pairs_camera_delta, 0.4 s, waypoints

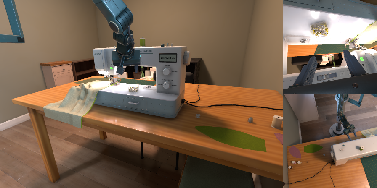R -61 -110 699, 0 39 92, -100 4 -2, 60. Camera 324, -3 -95 -32

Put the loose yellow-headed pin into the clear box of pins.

position x=-2 y=-4 z=-10 rotation rx=-0.2 ry=-0.1 rz=+0.1
